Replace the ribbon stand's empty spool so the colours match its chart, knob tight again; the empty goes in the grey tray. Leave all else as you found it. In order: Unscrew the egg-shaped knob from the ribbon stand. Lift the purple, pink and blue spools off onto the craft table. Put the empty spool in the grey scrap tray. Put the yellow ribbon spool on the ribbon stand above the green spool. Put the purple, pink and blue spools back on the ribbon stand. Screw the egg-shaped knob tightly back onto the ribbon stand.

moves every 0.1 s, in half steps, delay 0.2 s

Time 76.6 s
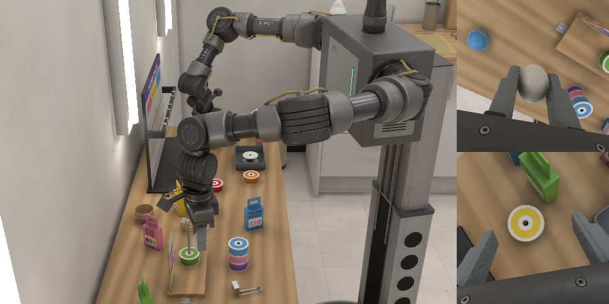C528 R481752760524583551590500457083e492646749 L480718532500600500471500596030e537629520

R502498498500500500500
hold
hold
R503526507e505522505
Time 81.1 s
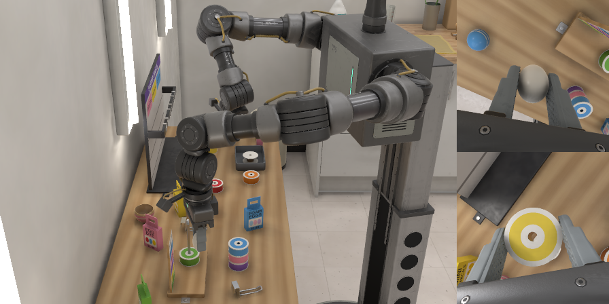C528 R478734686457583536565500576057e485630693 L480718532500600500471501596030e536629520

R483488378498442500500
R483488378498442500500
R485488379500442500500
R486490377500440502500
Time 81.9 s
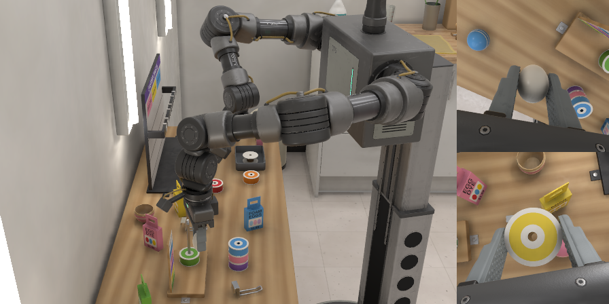C528 R472729637444583495490499599057e490627678 L480718532500600500471500596030e536629520

R489490380498442500500
R490488378498442500500e505502485
R492488376498440500500e503514484
R492488378500440500500e503524486
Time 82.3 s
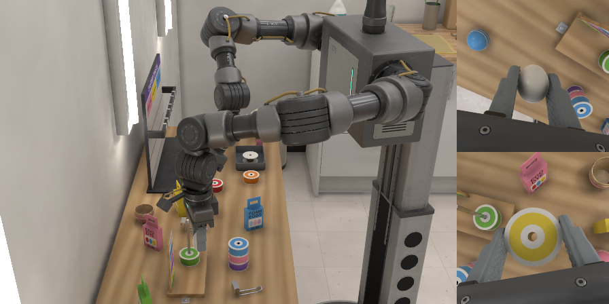C528 R470727616450583476456499590057e490628677 L480718532500600500471500596030e536629520

R493492384500442500500
R493498394498448500500e508538471
R494516427498464500500e504550478
R498532461498480500500
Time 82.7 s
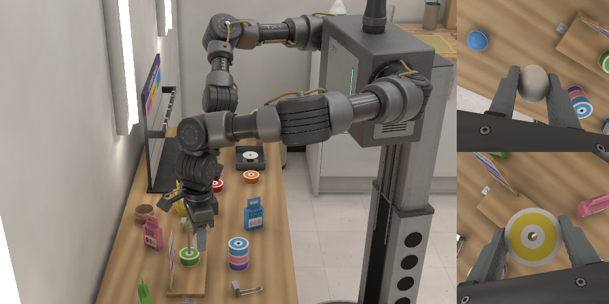C528 R468725589465583457421499562057e492631672 L480718532500600500471500596030e536629520

R500528488
hold
hold
R500500502
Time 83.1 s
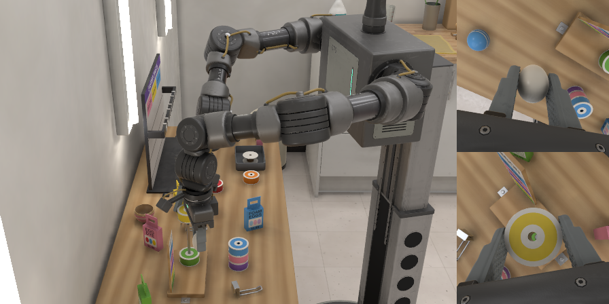C528 R468730581471583452414499551057e493639668 L480718532500600500471500596030e536629520

hold
R500504500
R500512500e498518502
R500518502e497524505
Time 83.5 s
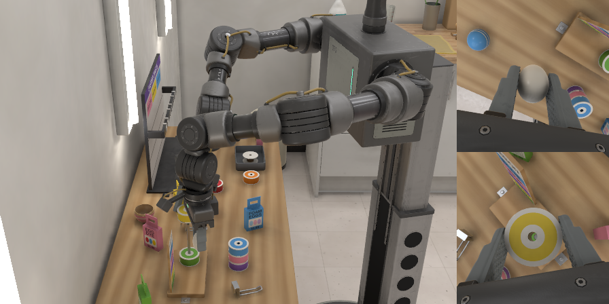C528 R468730581471583452414500551057e493640668 L480718532500600500471500596030e536629520

R498520502500500498500e496526507
R498530502e499534504
R500552502e503548496
R500568500e508556489
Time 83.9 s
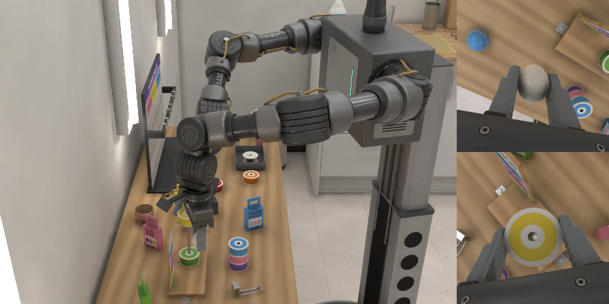C528 R468733581472583452414500551057e492643669 L480718532500600500471500596030e536629520

R502580500e511570494
R502582500e515576499
R500582502
R500570500
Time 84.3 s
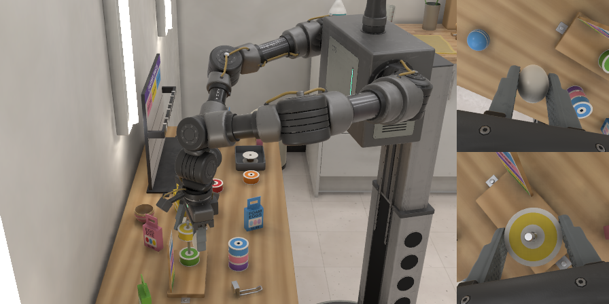C528 R468747581472583452414500551057e494654668 L480718532500600500471500596030e536629520

R500552500e516552499
R502530500e509540504
R500514502
hold
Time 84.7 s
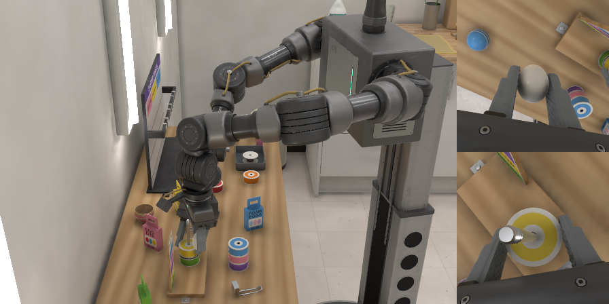C528 R468760581472583452414500551057e497667667 L480718532500600500471500596030e536629520

hold
hold
R500504502500500500520
hold
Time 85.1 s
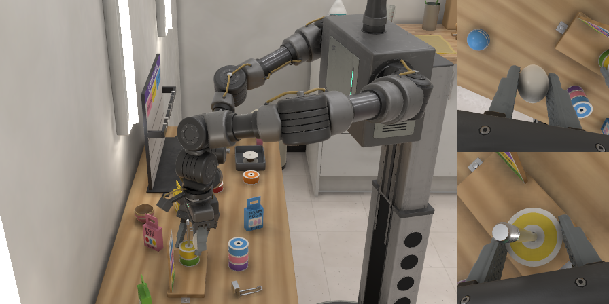C528 R468761581472583452414500551057e498670667 L480718532500600500471500596030e536629520

hold
hold
R504494503
R511470516
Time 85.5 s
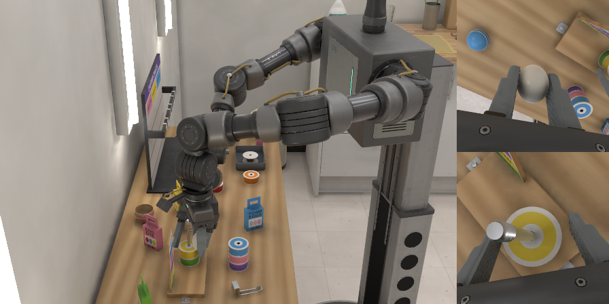C528 R468761582472583452414500551077e498670667 L480718532500600500471500596030e536629520

R520442533
R527418546
R539412549500496500507
R566428529500488500500
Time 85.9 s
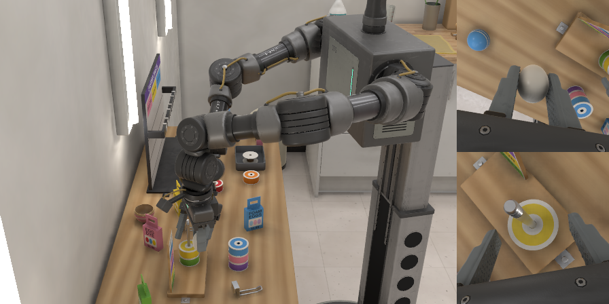C528 R470754586472583452414500551077e494666672 L480718532500600500471500596030e536629520

R595454507500480500500
R615476486502476498500e500478488
R616484480502474498500e505482476
R606488480500476500500e507488473
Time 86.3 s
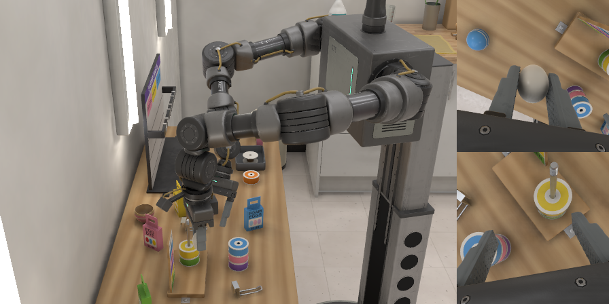C528 R485742591476583449410500543084e489655680 L480718532500600500471501596030e536629520

R586492487500480500500
R551494492500488500500
hold
hold
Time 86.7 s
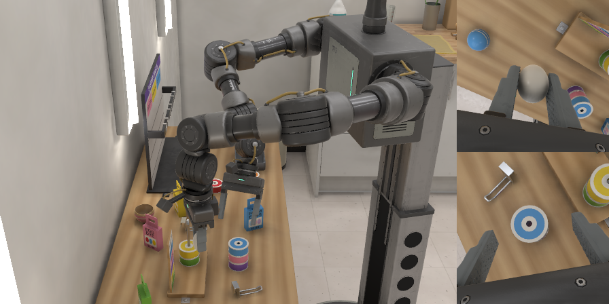C528 R504739587484583447404500529084e490653675 L480718532500600500471500596030e536629520

hold
hold
R498528491
R495556483
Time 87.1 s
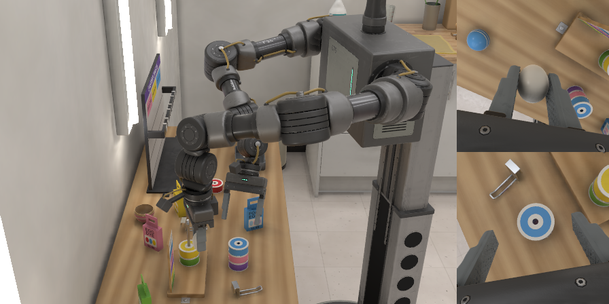C528 R505739587484583446404500528084e491653675 L480718532500600500471500596030e536629520

R496576481
R495576483
R495578485
R496576487
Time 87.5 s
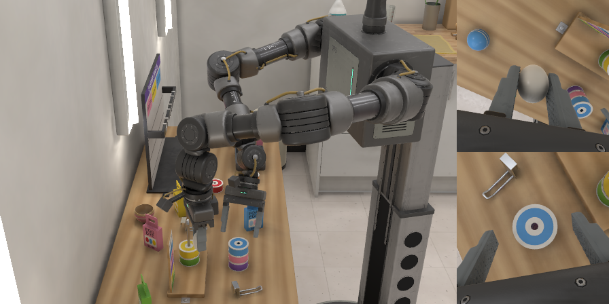C528 R504750584484583446404500528084e493660672 L480718532500600500471500596030e536629520

R498570489
R497558493
R499536496
hold
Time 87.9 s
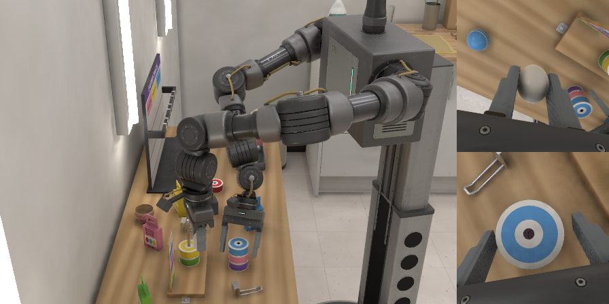C528 R503765581484583447404500528084e497671669 L480718532500600500471500596030e536629520

hold
R500498502500500500467
hold
hold
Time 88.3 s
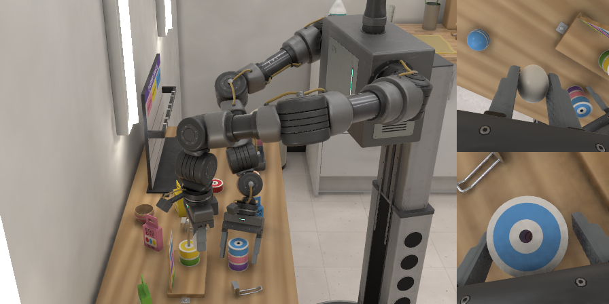C528 R503768581484583446404500528084e499675669 L480718532500600500471500596030e536629520

hold
hold
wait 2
R500500500500500500490
hold
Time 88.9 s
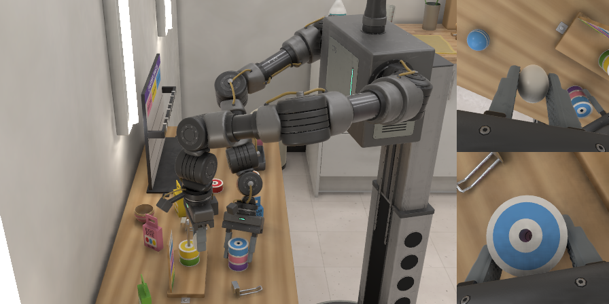C528 R503768581484583446404500528058e499675669 L480718532500600500471500596030e536629520

hold
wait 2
R500472500
R500442500
R498414500
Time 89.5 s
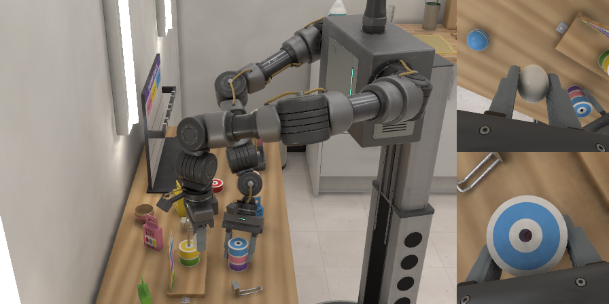C528 R503768581484583446404500528058e499675669 L480718532500600500471500596030e536629520

R496402501
R477398502500504500500
R455402501500510500500
R434410501500514500500
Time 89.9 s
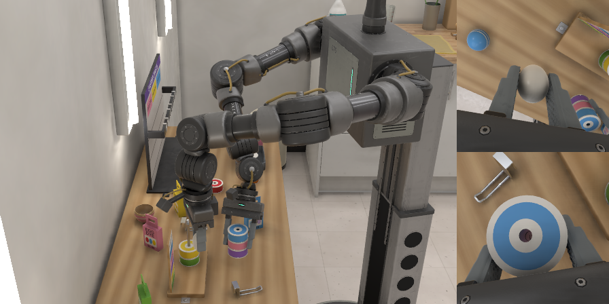C528 R503753581484583446404500528058e495665670 L480718532500600500471500596030e536629520

R424416501500516500500
R418420502500516500500
R416424502500516500500
R414426503500518500500
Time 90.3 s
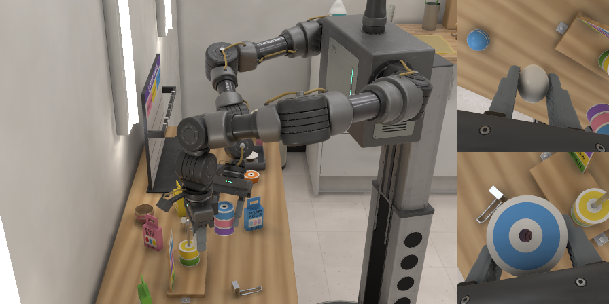C528 R491735581480583448407500536058e491652673 L480718532500600500471500596030e536629520

R418434504500518500500
R430468502500514500500
R451510502500510500500
R475540501
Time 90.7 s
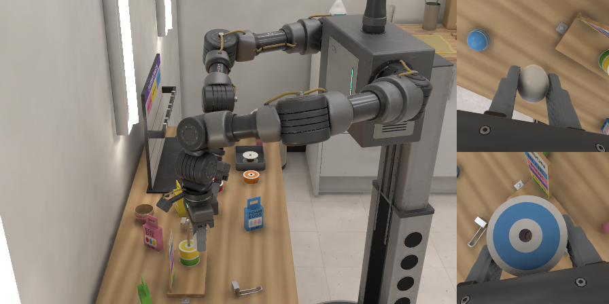C528 R474720581474583450411500547058e490642674 L480718532500600500471500596030e536629520

R492544500
R500530500
hold
hold
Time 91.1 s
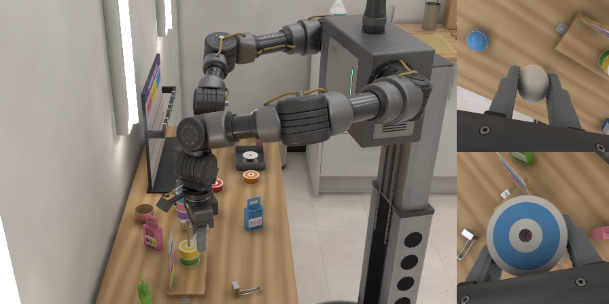C528 R468725581472583452414500550058e491646673 L480718532500600500471500596030e536629520

hold
hold
R500508500
R500514500
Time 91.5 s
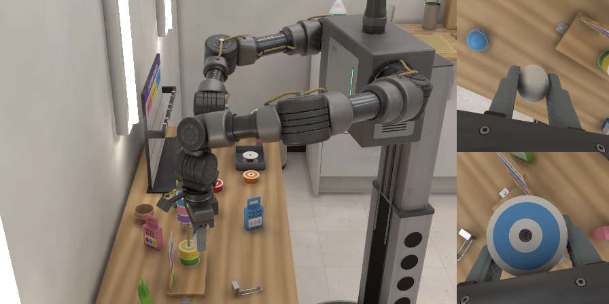C528 R468727581472583452414500550058e491647673 L480718532500600500471500596030e536629520

R502520500
R502522500
R502534500
R500546500
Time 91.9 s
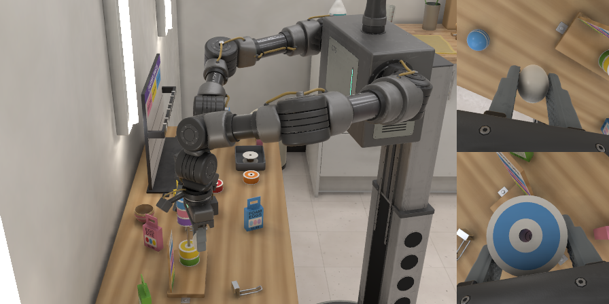C528 R468730581472583452414500550058e491649673 L480718532500600500471500596030e536629520

R500558502
R500564502
R500564500
R502558500
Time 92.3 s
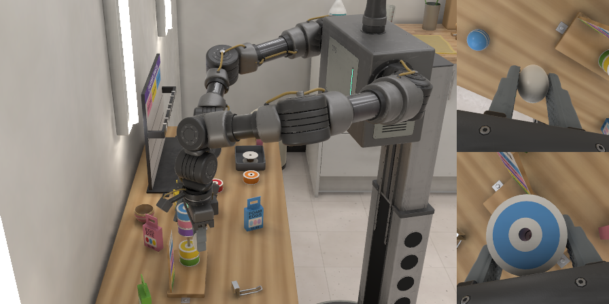C528 R468740582472583452414500550058e492655672 L480718532500600500471500596030e536629520

R502544500500502502500
R502528500
R500516500
hold
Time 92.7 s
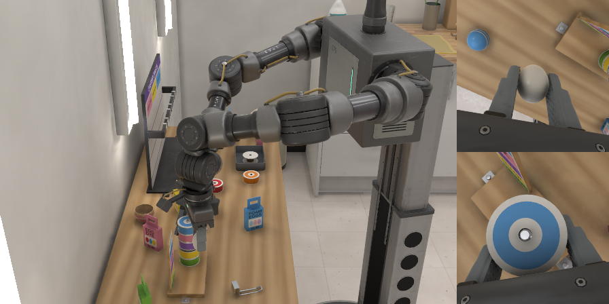C528 R468750581471583452414500551058e494663670 L480718532500600500471500596030e536629520

hold
hold
R500504500500500498519
hold
hold
